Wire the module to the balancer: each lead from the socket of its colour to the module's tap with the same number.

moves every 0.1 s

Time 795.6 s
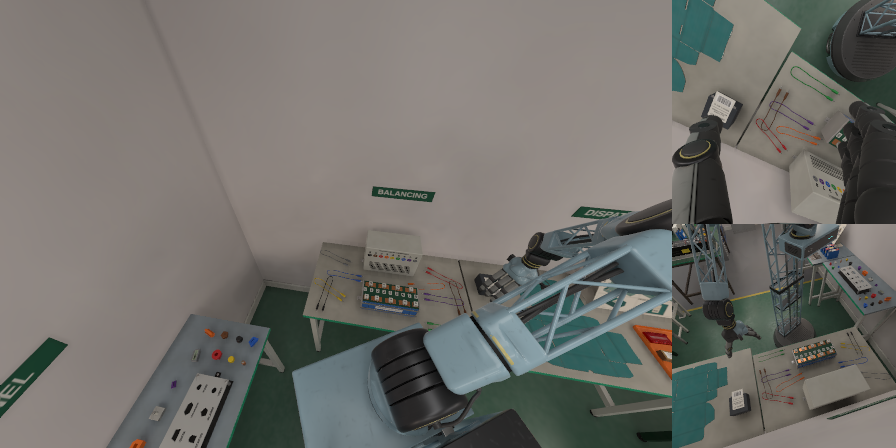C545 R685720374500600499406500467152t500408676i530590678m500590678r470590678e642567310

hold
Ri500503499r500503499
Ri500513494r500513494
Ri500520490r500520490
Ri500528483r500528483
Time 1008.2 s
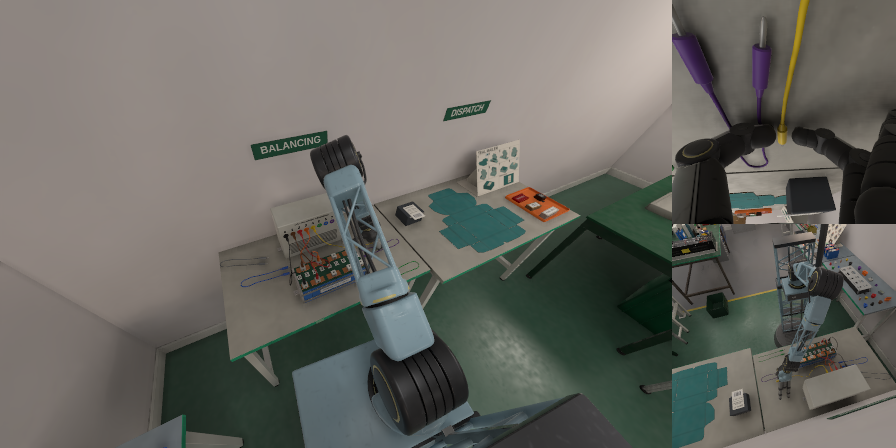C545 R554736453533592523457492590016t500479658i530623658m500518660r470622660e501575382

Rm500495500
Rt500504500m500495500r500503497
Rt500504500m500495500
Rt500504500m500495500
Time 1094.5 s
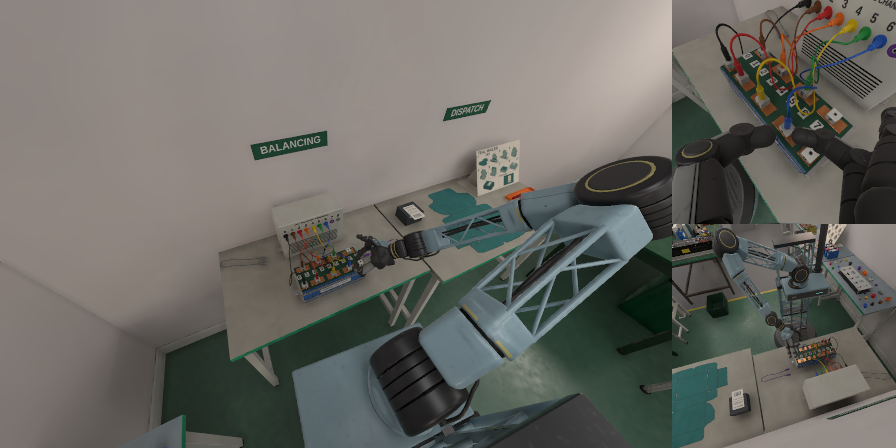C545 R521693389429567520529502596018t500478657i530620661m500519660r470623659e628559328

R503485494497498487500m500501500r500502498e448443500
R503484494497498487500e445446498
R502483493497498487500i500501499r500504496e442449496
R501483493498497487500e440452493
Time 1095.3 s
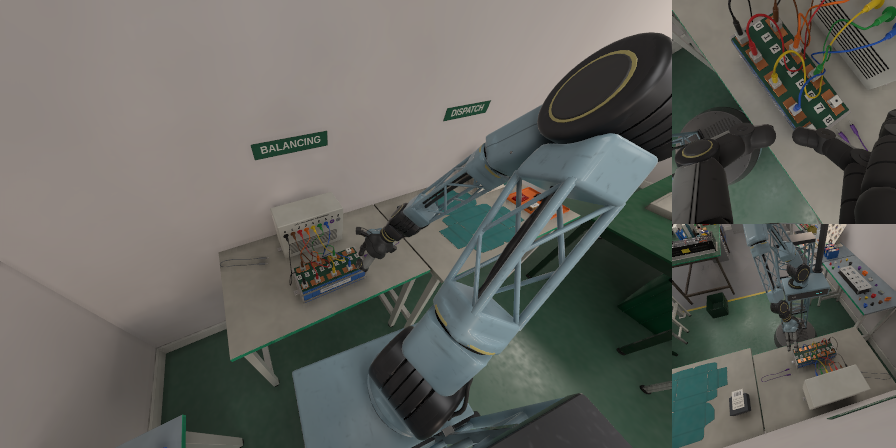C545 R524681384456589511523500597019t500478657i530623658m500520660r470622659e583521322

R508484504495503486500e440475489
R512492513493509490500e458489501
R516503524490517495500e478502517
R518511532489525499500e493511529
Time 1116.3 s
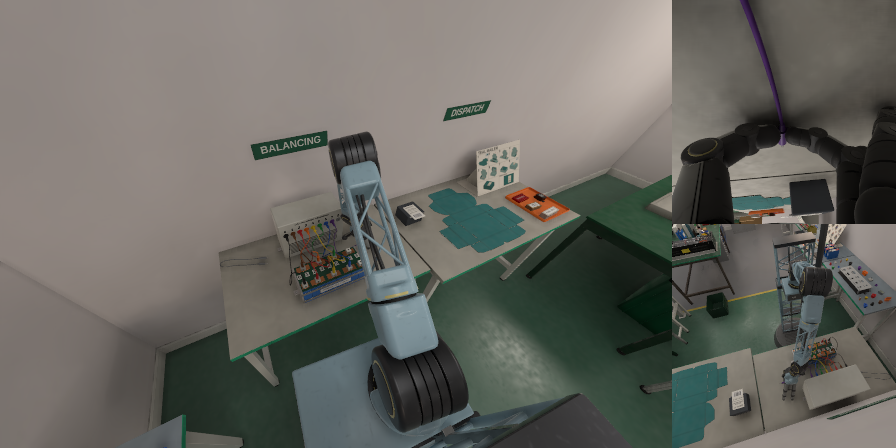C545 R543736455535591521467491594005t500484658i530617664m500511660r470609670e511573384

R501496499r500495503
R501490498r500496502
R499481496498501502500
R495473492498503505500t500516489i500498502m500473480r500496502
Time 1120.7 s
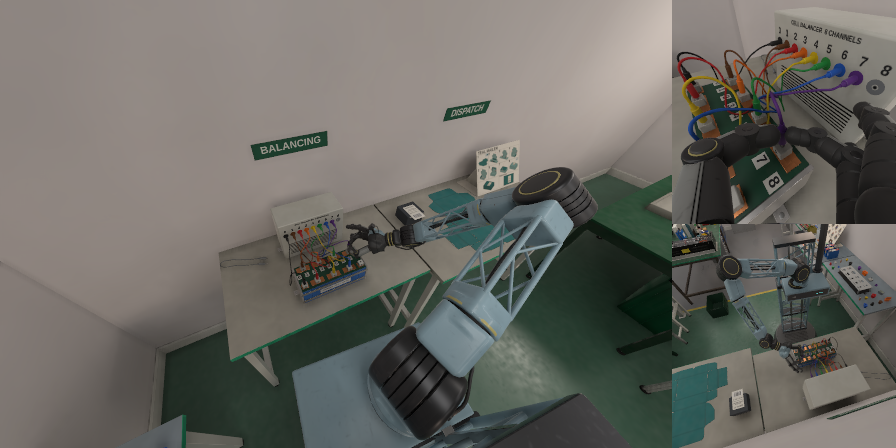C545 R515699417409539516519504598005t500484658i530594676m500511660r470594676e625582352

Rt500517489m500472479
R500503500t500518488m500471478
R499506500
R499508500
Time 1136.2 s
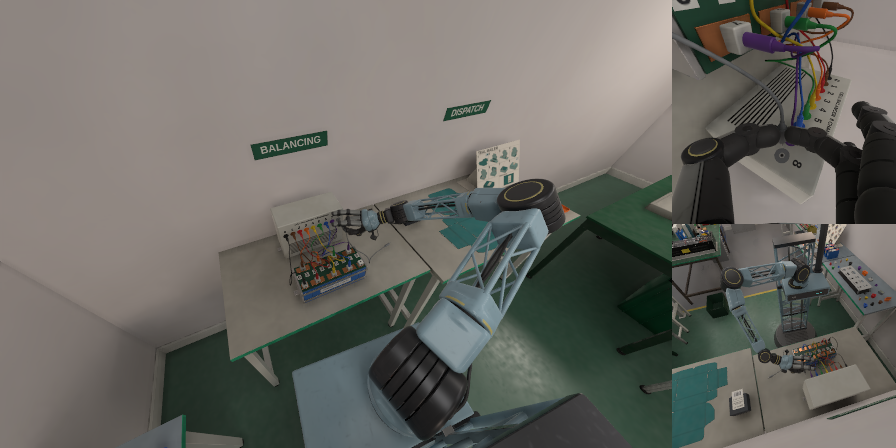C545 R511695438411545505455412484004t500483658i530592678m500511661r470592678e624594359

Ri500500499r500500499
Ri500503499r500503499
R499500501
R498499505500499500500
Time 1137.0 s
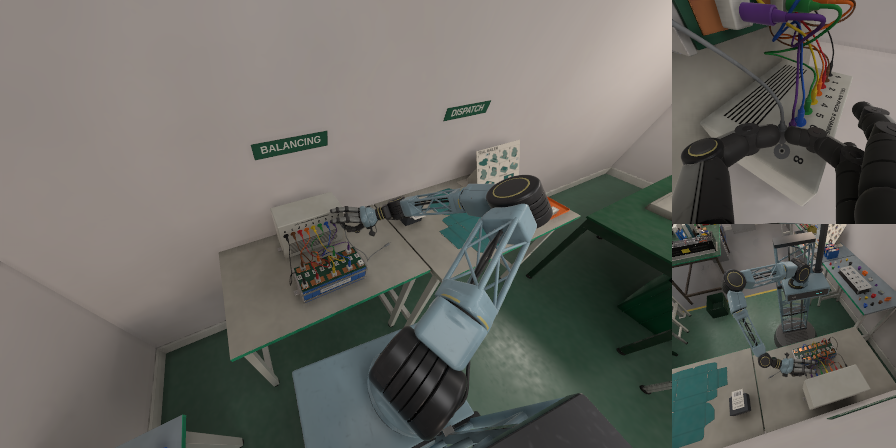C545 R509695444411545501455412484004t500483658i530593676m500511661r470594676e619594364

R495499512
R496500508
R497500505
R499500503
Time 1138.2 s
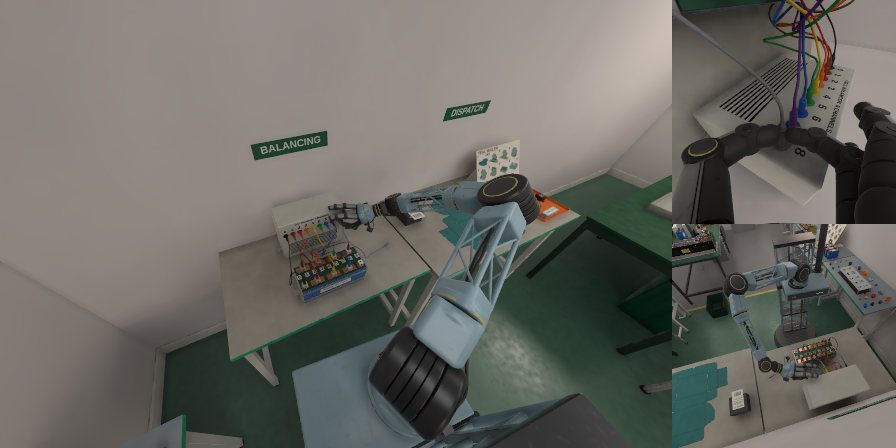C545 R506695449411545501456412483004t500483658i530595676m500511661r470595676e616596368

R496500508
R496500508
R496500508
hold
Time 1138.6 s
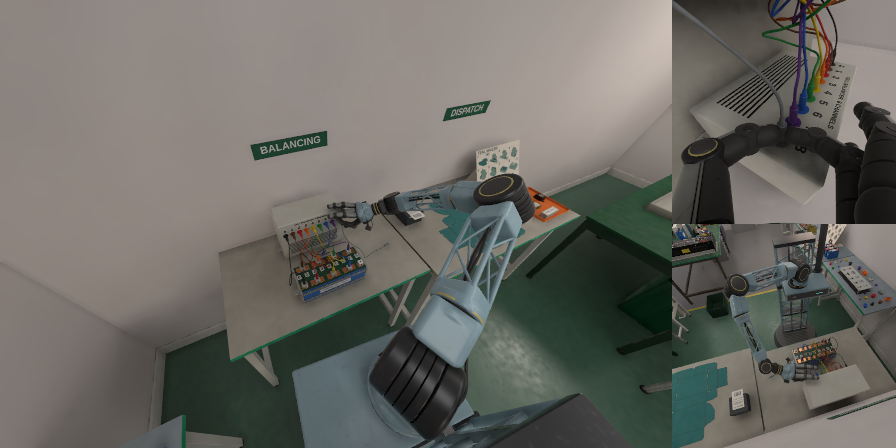C545 R505695451411545501456412483004t500483659i530595676m500511661r470595676e614597369

R498501502
hold
hold
R500500500
hold
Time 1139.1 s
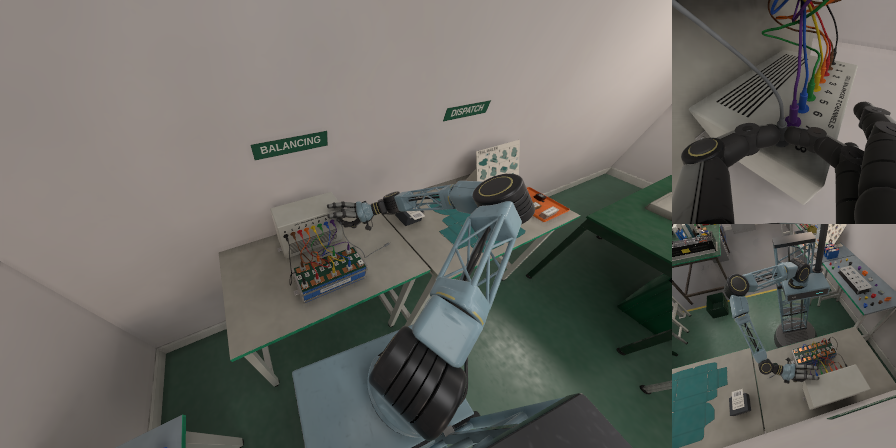C545 R505695451411545501456412483004t500483659i530595676m500510661r470595676e614597369

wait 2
Rt500516489m500476483
R499501501t500506496m500490494
Rt500499500m500499500
Rm500501500
Rt500499500
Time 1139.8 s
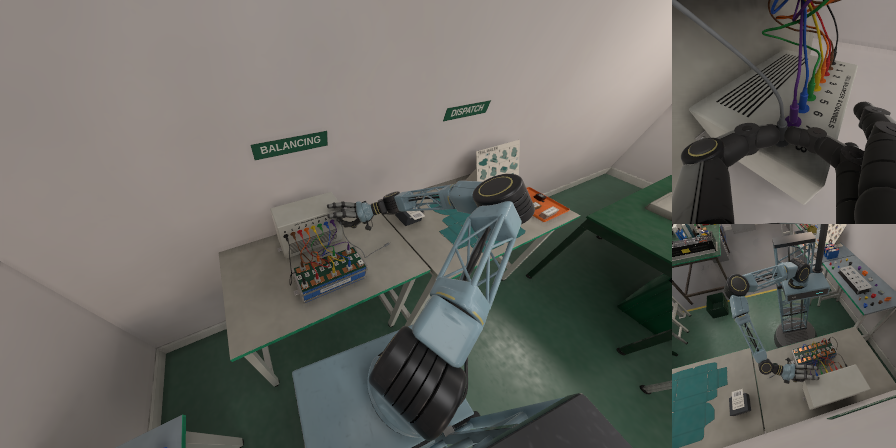C545 R505695451411545501456412483005t500483659i530595676m500511661r470595676e614597370

R499500500t500498500m500501500
Rt500496500m500503500
Rt500494500i500509496m500509500r500508496
Rt500494500i500519490r500519490
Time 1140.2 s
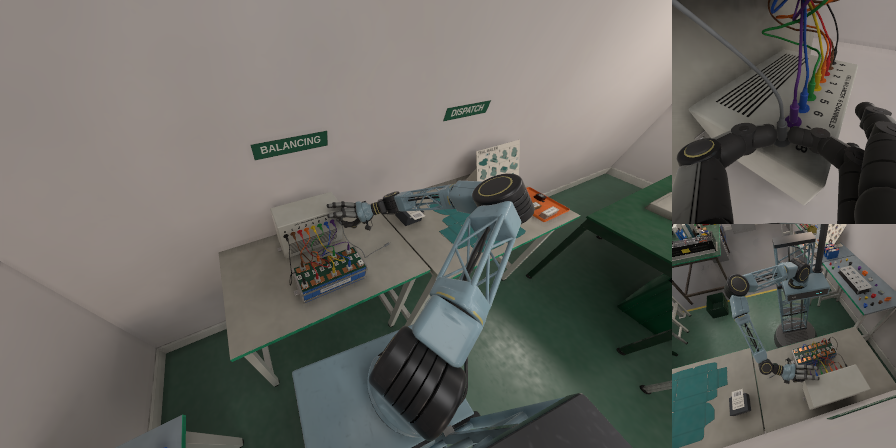C545 R505695451411545501456412483015t500479659i530599674m500516661r470599674e614597370

Rt500497499i500520488r500520488
Rt500500499i500516489r500516489
Ri500513490
Rt500501500i500509493m500500499r500507495
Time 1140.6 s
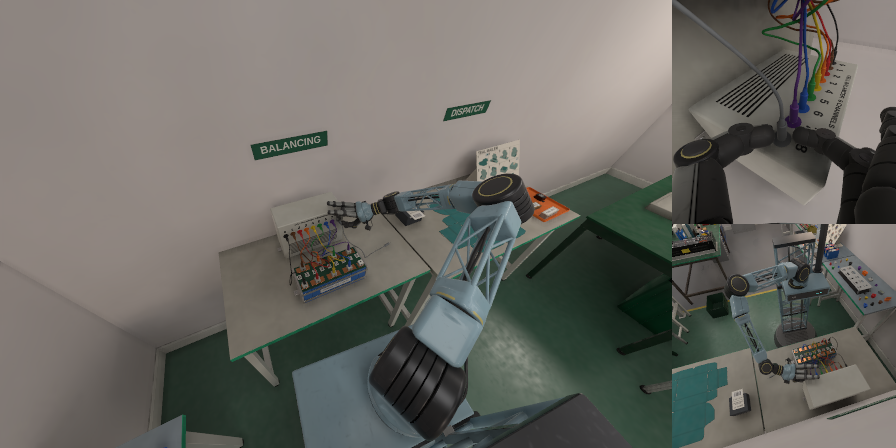C545 R505695451411545501456412483020t500477658i530620660m500520661r470614666e614597370

Ri500506495
hold
R500500499r500507494
hold
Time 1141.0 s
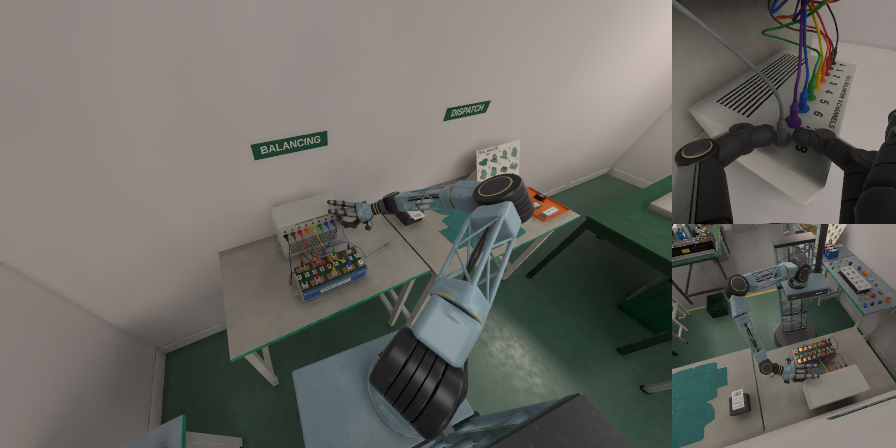C545 R505695451411545501456412483019t500478658i530624657m500520660r470622659e614597369

R504498499
R510495499
R519491498499500499500
R526489498497501499500
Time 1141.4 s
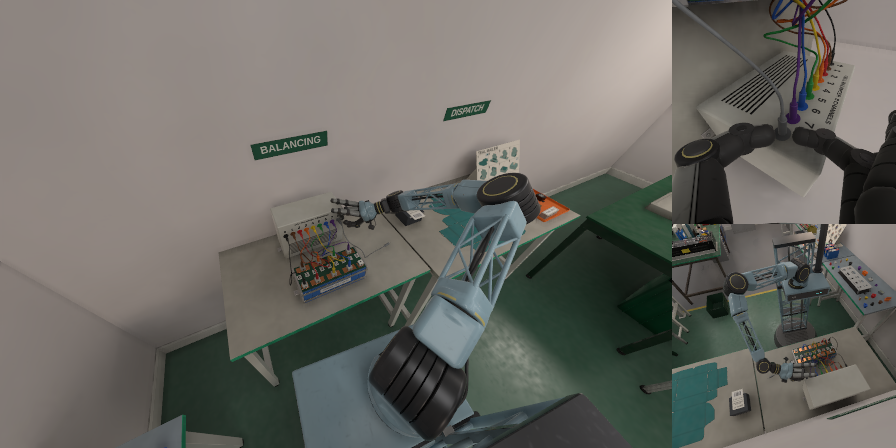C545 R510693451411546501455412484019t500478658i530624657m500520660r470624657e615595368

R533492498493504498500
R539499497488507496500
R543509496483511492500
R544516496480515488500
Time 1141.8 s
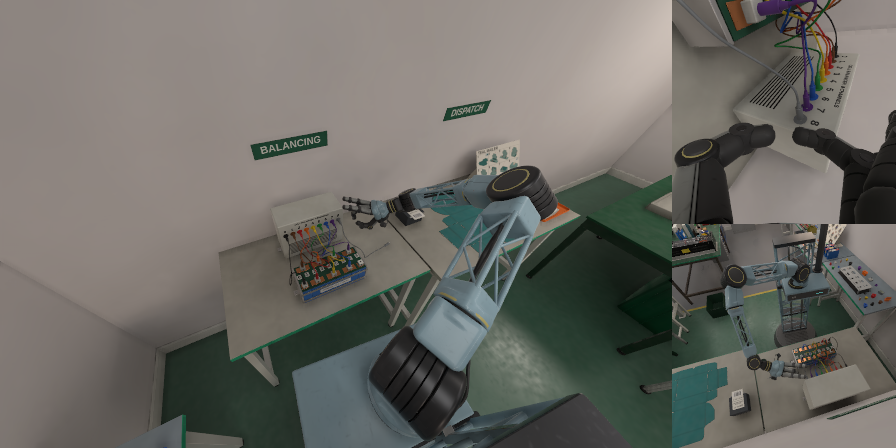C545 R526694449415552502448415506019t500478658i530624657m500520660r470624657e617587363

R542520496480517484500
R539520497482518481500
R534518497486518479500
R530515497489517477500
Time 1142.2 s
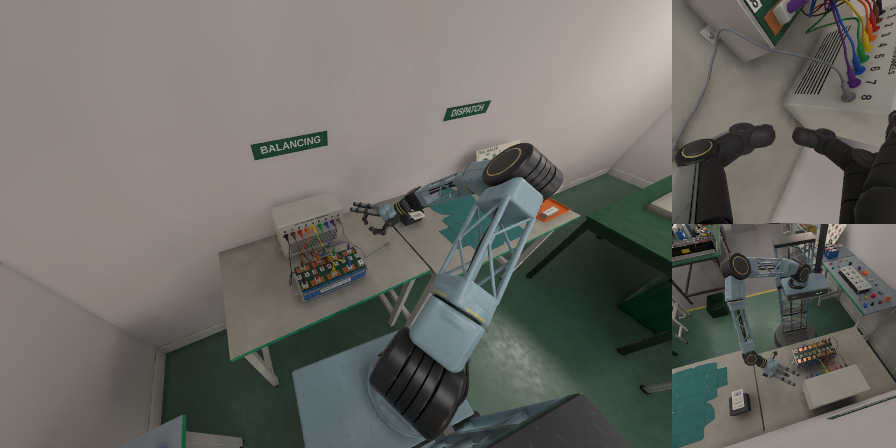C545 R542702448432573507435435539019t500478658i530624657m500520660r470624657e608573363

R527513497492516477500
R524512497495516477500
R521512497497516477500
R519510497499515477500
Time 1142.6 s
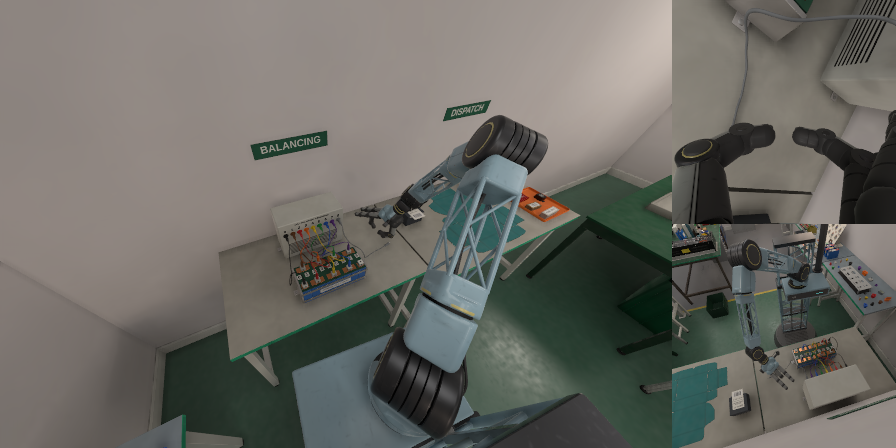C545 R552707447459590514430459559019t500478658i530624657m500520660r470624657e590558364

R515508498500514479500
R513507499501512481500
R512507499501510483500
R510507498502509484500e447490508
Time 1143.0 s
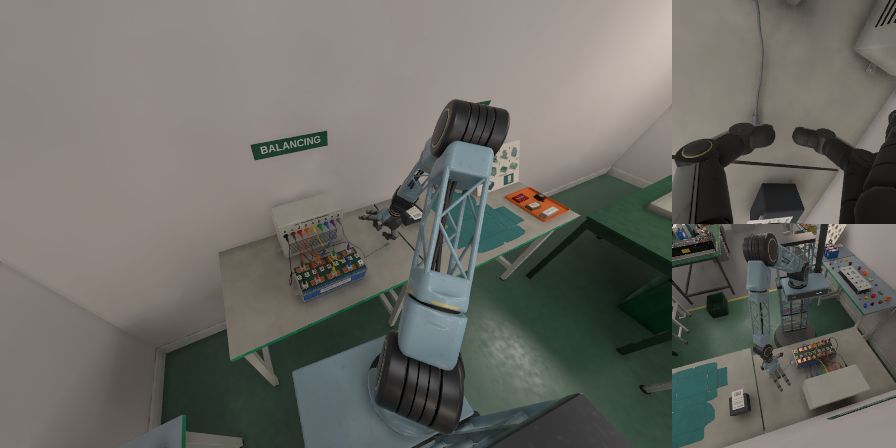C545 R559711447484597519433475570019t500478658i530624657m500520660r470624657e569550367

R508506498502509484500e448493508
R508506498503509485500
R507506499503508486500
R506506499503507487500e442504508
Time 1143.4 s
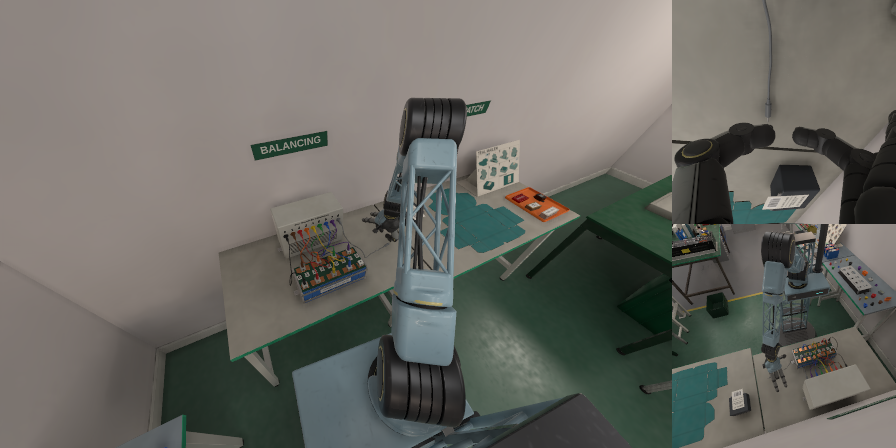C545 R563713446505597524439484578019t500478658i530624657m500520660r470624657e550548370

R505506499503506487500e442507507
R506508499504506487500
R505511499504507488500
R505514499503507488500
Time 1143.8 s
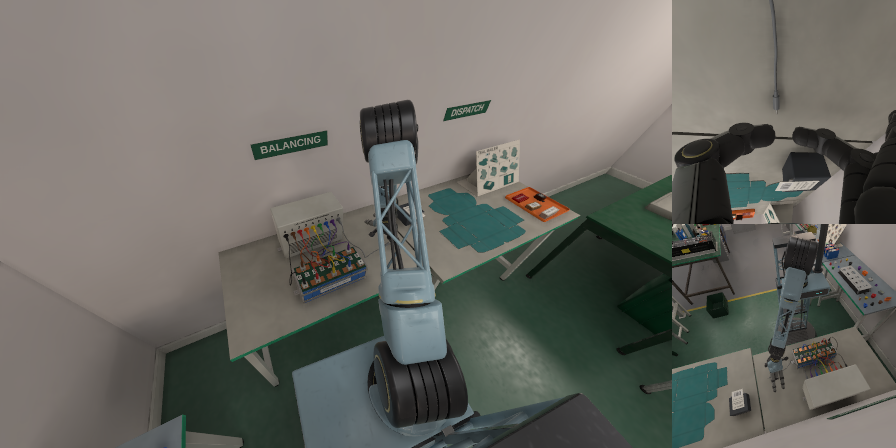C545 R567716446522594527445489583019t500478658i530624657m500520660r470624657e529551373

R504515499502505490500
R502514500502502493500
R501510499501501496500
hold
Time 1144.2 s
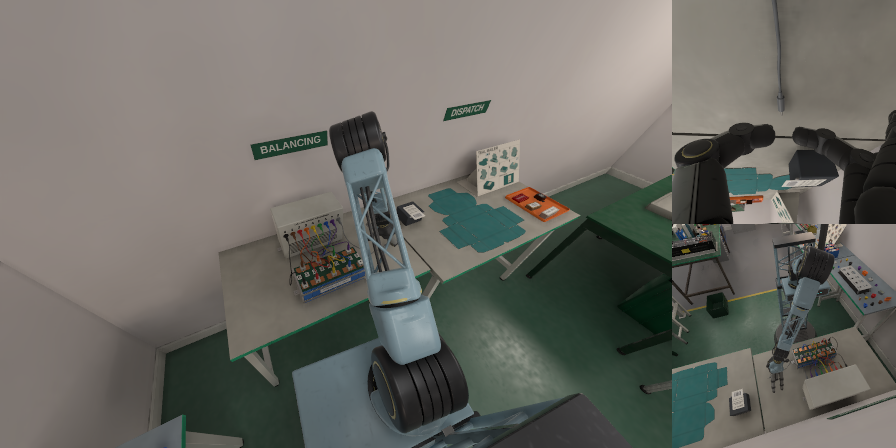C545 R568721446531591528448492585019t500478658i530624657m500520660r470624657e513559376

hold
hold
hold
R500508500500499500500
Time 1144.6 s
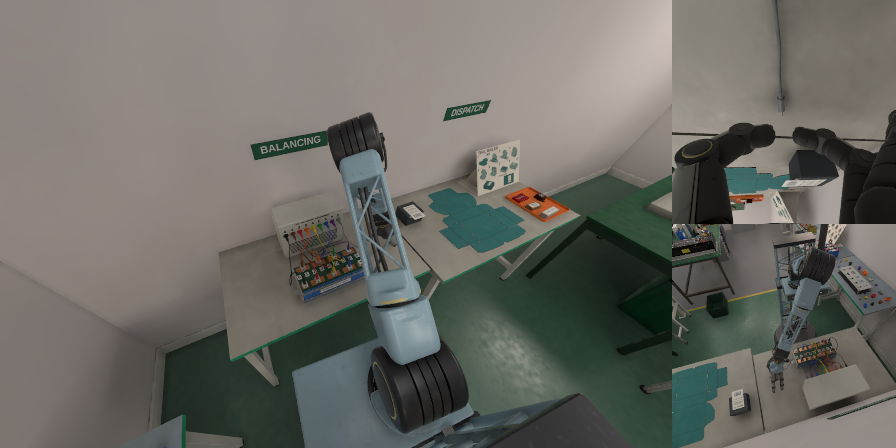C545 R568721446531591528447492585019t500478658i530624657m500520660r470624657e512560376

R500517501500498501500
R501527501499498501500
R501530501499498501500
R500526501
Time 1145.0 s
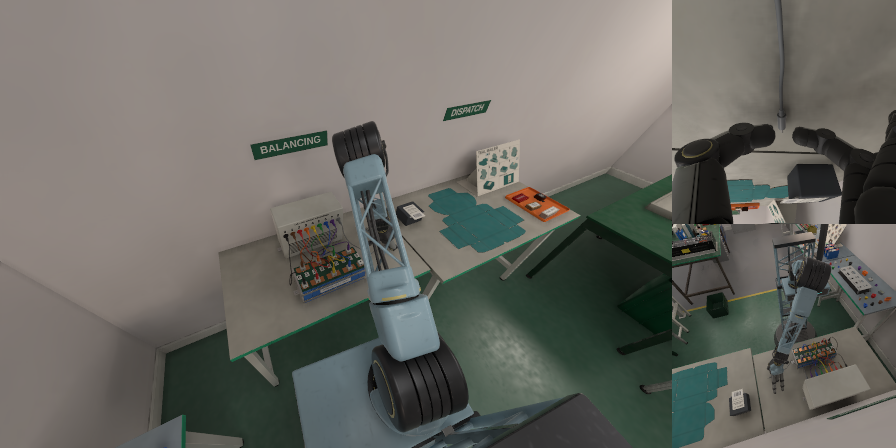C545 R568731446529592528445492583019t500478658i530624657m500520660r470624657e515566381

R500520501500499501500
R501512500
R501508500
R499503500
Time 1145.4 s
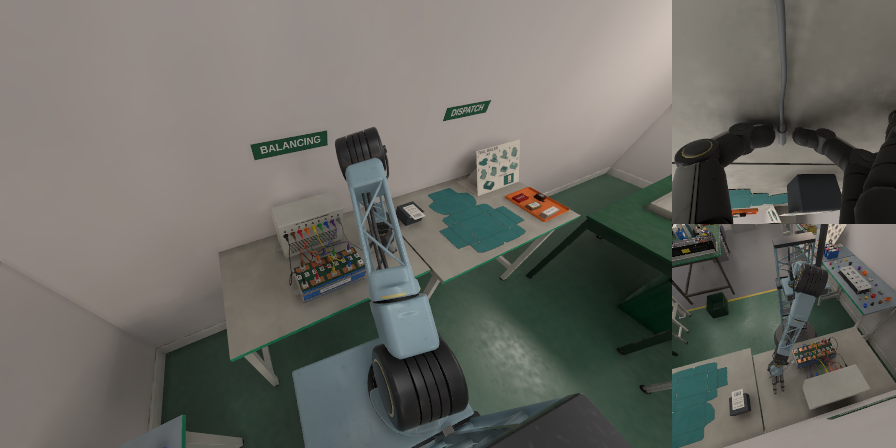C545 R568736447529592528445492583019t500478658i530624657m500520660r470624657e516571384

hold
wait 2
Rt500503500m500497500
Rt500505500m500495500
hold
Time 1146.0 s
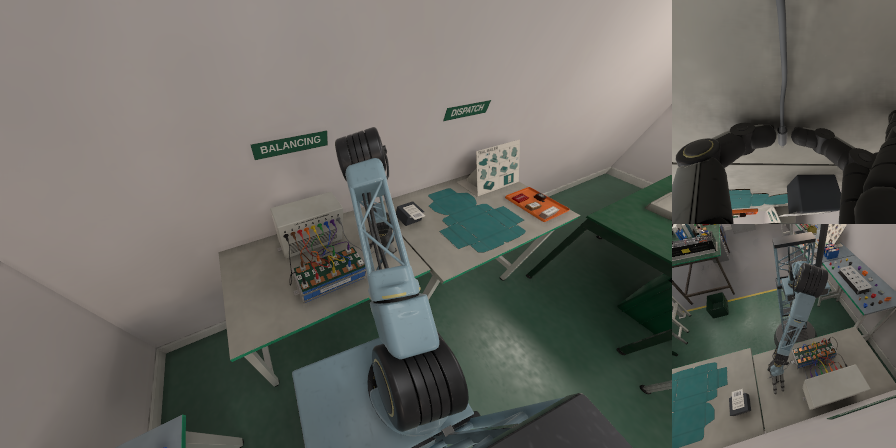C545 R568736447529592528445492583015t500480658i530624657m500518660r470624657e516571384

Rt500504500m500495500
Rt500503500m500495500
Rt500503500m500495500
Rt500504500m500495500
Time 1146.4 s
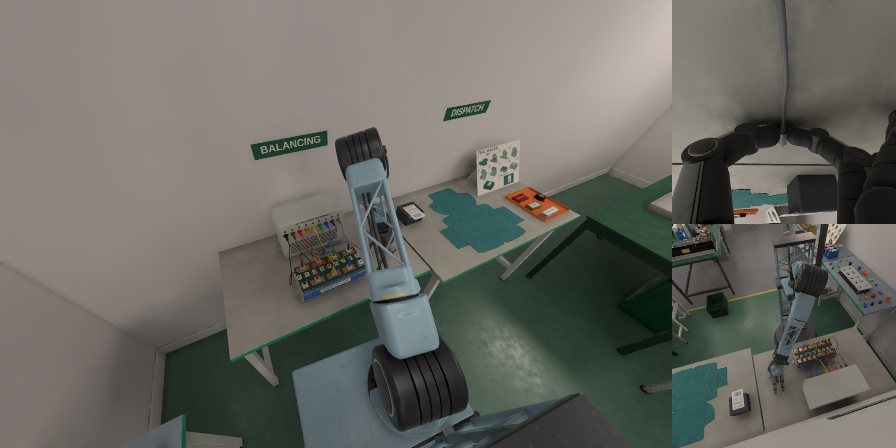C545 R568736447529592528445492583006t500483658i530624657m500513660r470624657e516571384

Rt500502499i500499501m500496498
Ri500497503m500496497r500498501
Rt500503498i500495504m500493496r500497502
Rt500504498i500495504r500497503
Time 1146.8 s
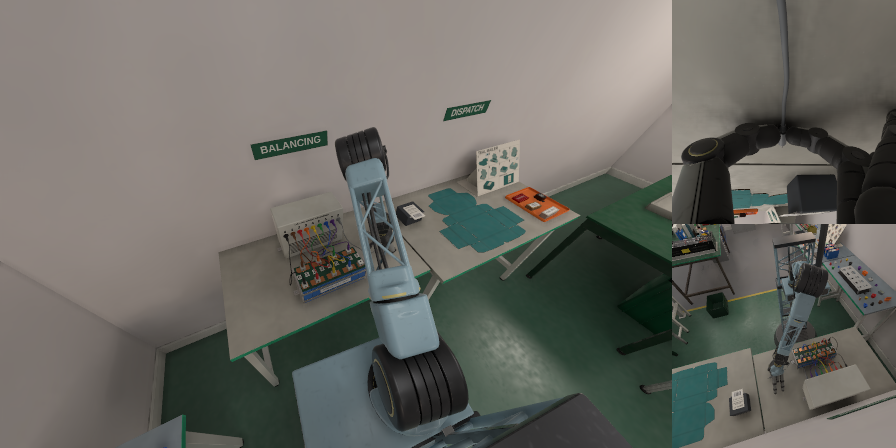C545 R568736447529592528445492583005t500484658i530622659m500512660r470622659e516571384

Ri500496503r500494505
Ri500493505m500492496r500492506
Rt500505498i500492506m500491496r500493506
R500495500t500506497i500492506m500491495r500493505
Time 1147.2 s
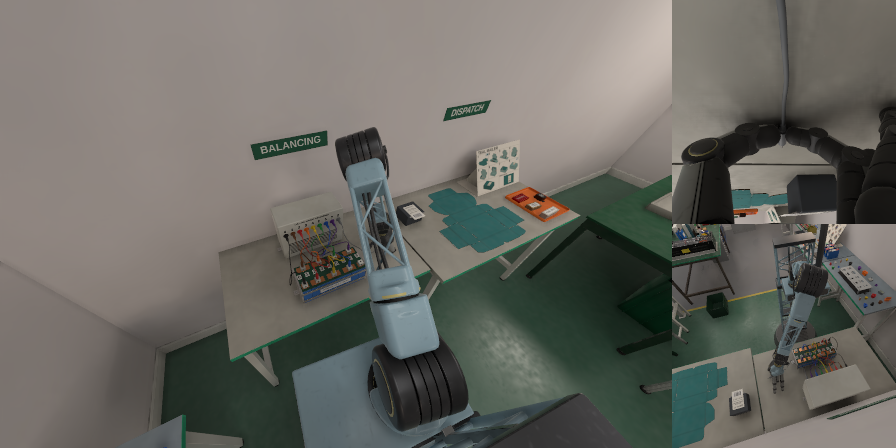C545 R568736447528592528445492583005t500484658i530617663m500512660r470615665e517571384

R500490499i500492506m500490495r500494504
R500481498500501502500t500507496i500493505m500489494r500499501
R498476497500503506500i500495503r500497502
R498475495500505510500t500508496i500496502m500488493r500496502
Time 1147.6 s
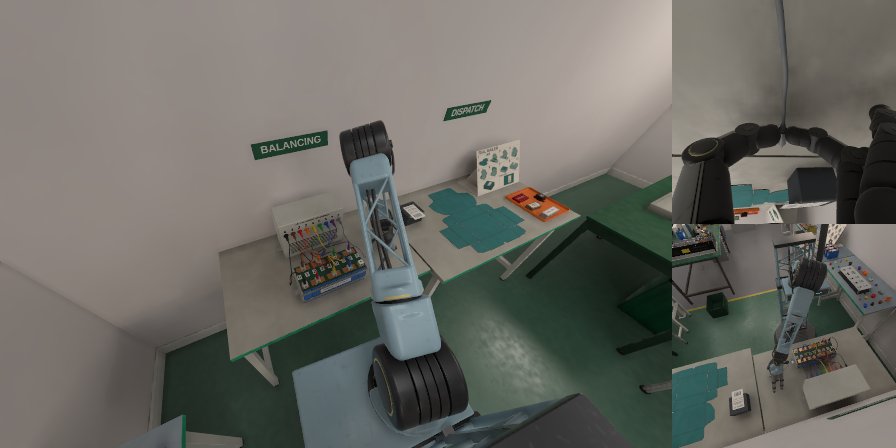C545 R567730446526593528447490584005t500484658i530609669m500512660r470612668e521564381

R497477493500506513500t500508495i500495503m500487492r500498501
R496479493500506515500t500509495i500495503m500486492r500497501
R496482492500506516500i500497502r500496502
R496484492499506516500t500510494i500499500m500485491e563482483
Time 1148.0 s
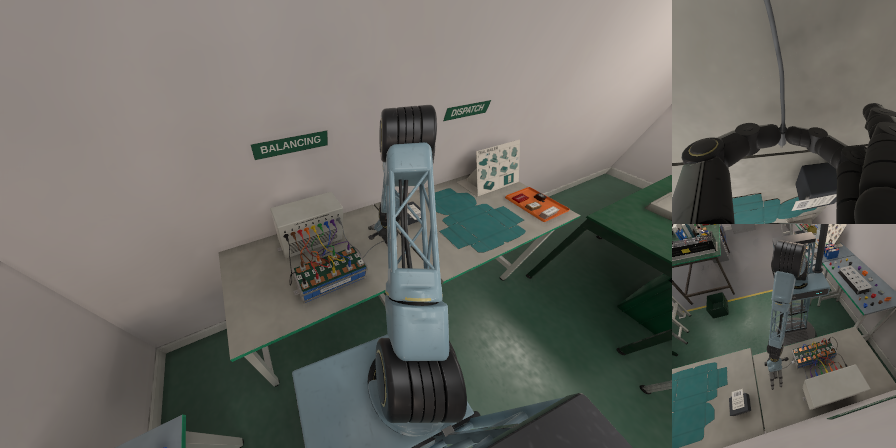C545 R565721443511596527456481588005t500484658i530603672m500512660r470606671e543552375

R495486492499506516500i500501499m500484490r500499501e558486483
R494486492499506516500t500511494i500502498m500483490r500501500e556490482
R495486491499505516500i500503499m500482489r500502499e557492480
R495486490499505517500t500512493i500502499e556495479
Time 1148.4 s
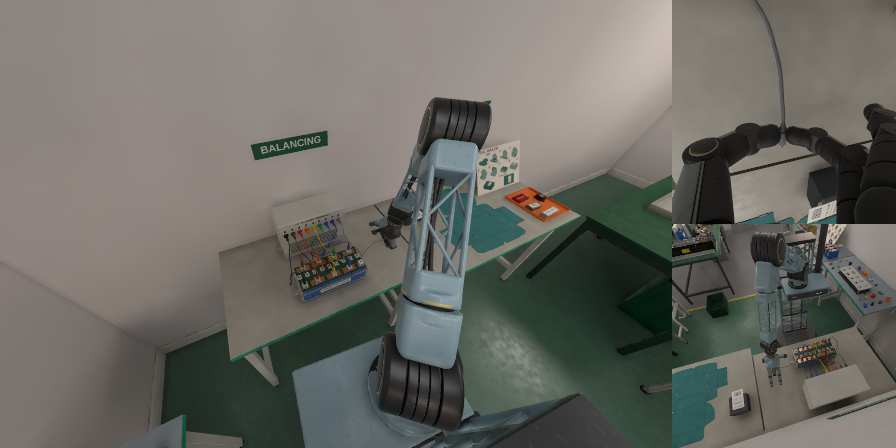C545 R562716440493596525468474591004t500484658i530605671m500512661r470606671e563548368

R493485490498504518500m500481488e554497479
R492484488498505520500e553499478
R491481486497505522500t500513492i500499501m500479487r500499501e551501477
R488479483496505525500e550503476
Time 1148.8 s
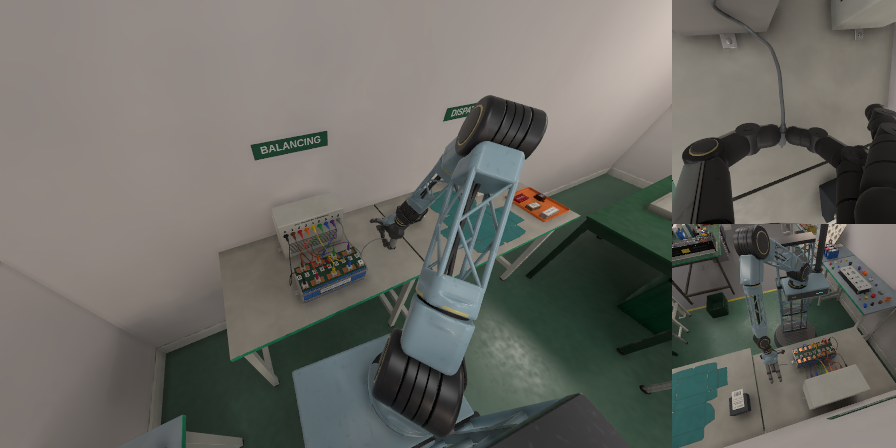C545 R559709435471593524482470594004t500484658i530606671m500512661r470606671e582546359

R486478481495505527500i500498501m500478486r500497501e550507476
R484477478495505528500t500514491i500498501m500478485r500499500
R483476476494505528500i500498501m500477484r500499500
R480475474493505529500t500515490i500498501m500476484r500498501
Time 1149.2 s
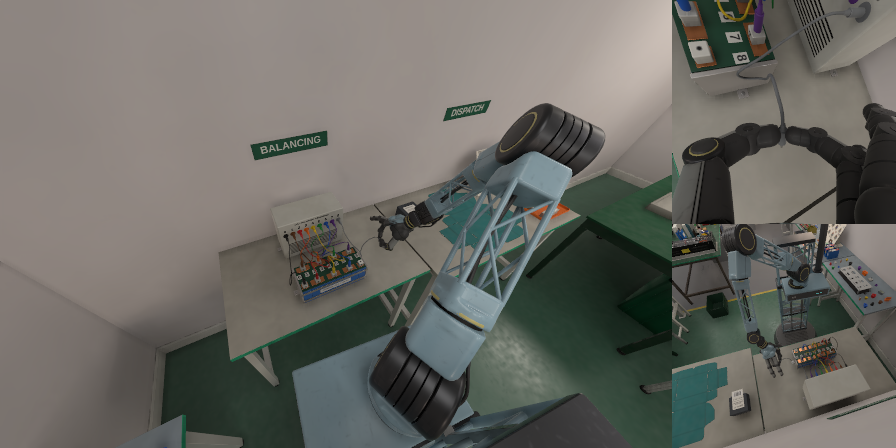C545 R552700426442579521499473596004t500484658i530604672m500511661r470604671e600549349

R476476471491505529500
R472477466490505528500t500516490i500498501m500475483r500497502
R468477460489505526500
R466482459489505523500t500517489i500497501m500474482r500497501
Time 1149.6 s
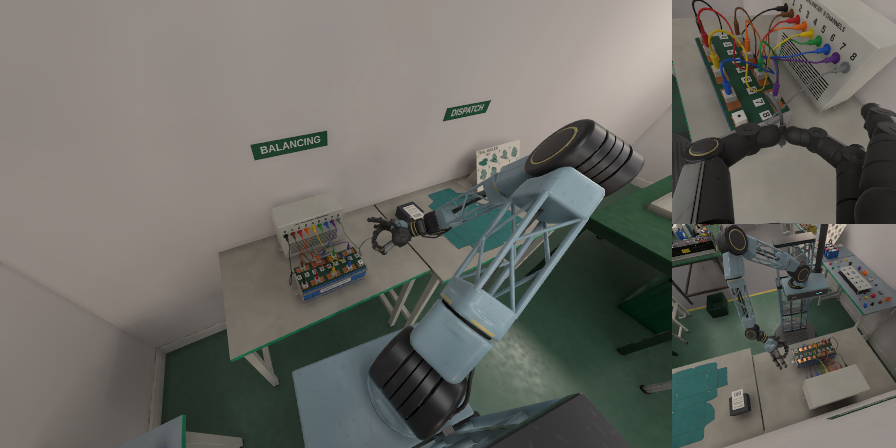C545 R540690413419556518513488598004t500484659i530602673m500511661r470601673e612553342

R467489461489504518500i500497501m500473481
R473500469491503513500
R482509479494502507500t500518488i500498501m500472480r500499501e510515504
R491514488496501504500i500497502m500473480r500497502e507515507
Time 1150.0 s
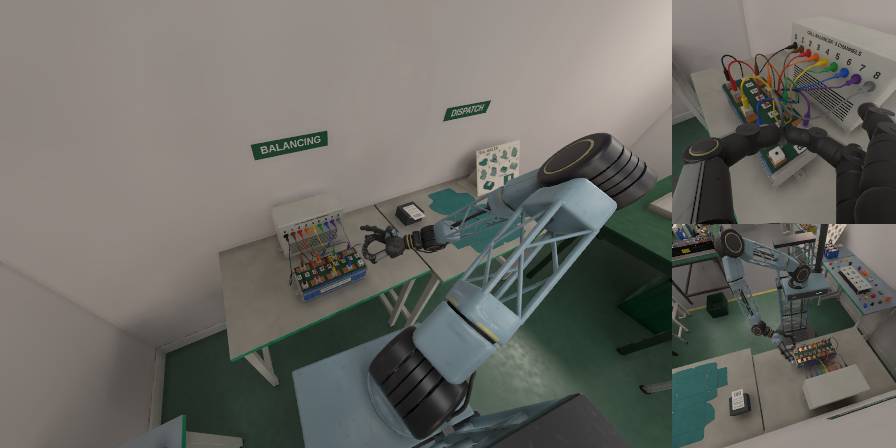C545 R530688401411542516519503598004t500484659i530599674m500511661r470599674e619558340

R496514495t500515490i500495503m500477484r500495503
R499510499t500511492i500492504m500482488r500492503
Rt500509494i500495502m500485491r500495502
Ri500498500r500498501
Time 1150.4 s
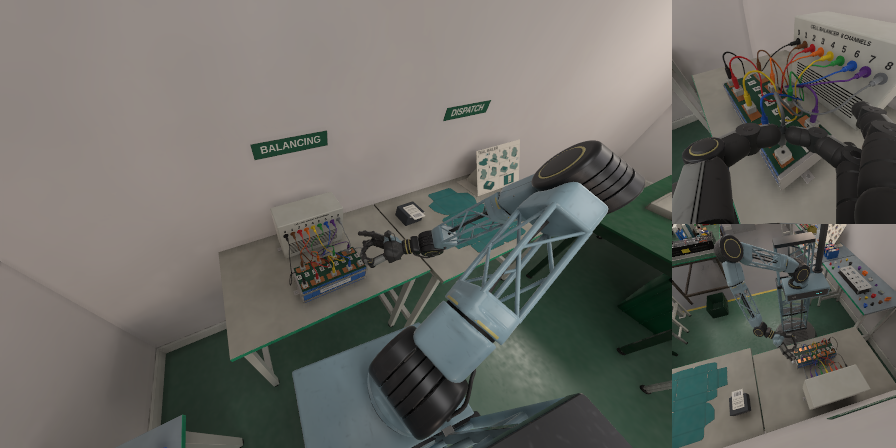C545 R528692399410541516519505598004t500484659i530592678m500511661r470592677e620562342

Ri500501499r500501500
hold
R500501500501500500500i500502499r500502499
R500505500503500501500
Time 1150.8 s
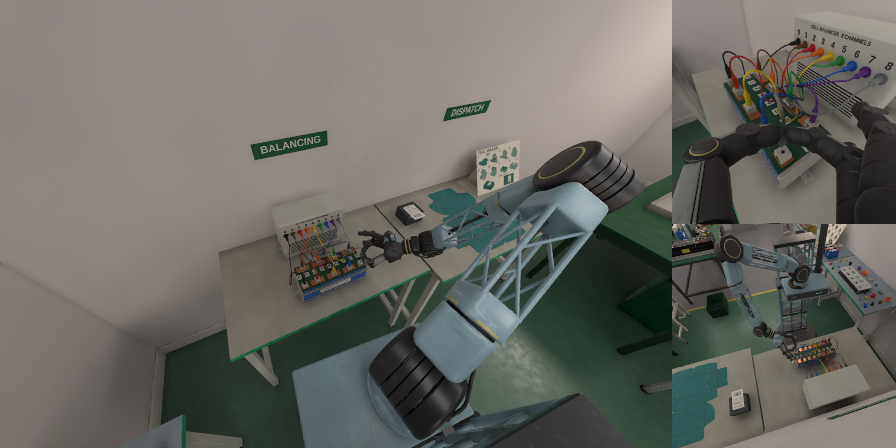C545 R529692399410541516519504598004t500484659i530593677m500511661r470593677e621562342

R500509500505500502500
R500512500505500503500
R500513499504500502500
R499512499
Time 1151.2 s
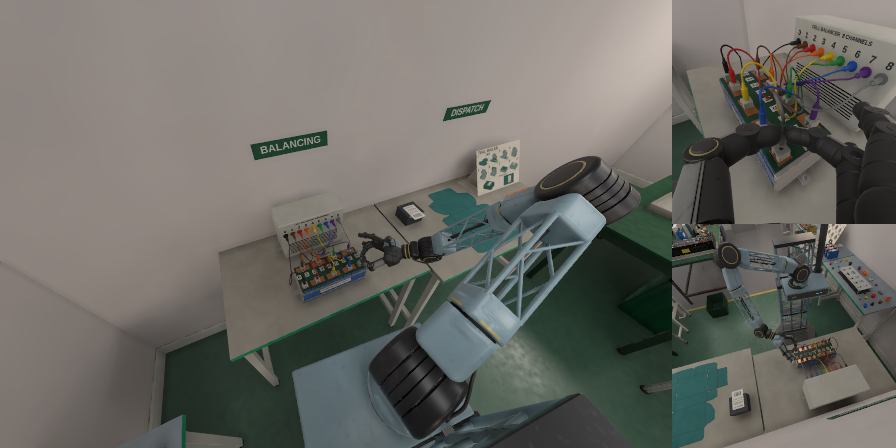C545 R528697399409537518519498598004t500484659i530594676m500511661r470594676e626570342

R500508499
R500504500
hold
R500501500t500511493i500501500m500482488
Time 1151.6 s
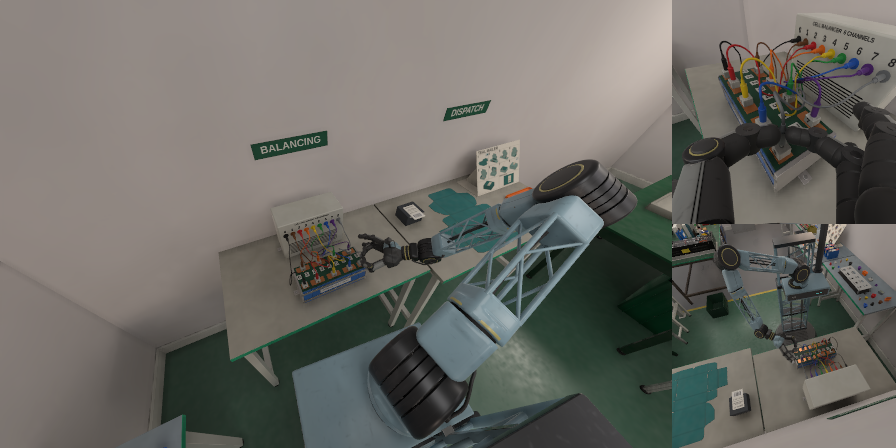C545 R528698399409537518519498598004t500484659i530594676m500511661r470594676e627572343

Rt500513492m500479486
Rt500515490m500476483
R500502500t500518488m500473480
R500505500t500519487m500470477
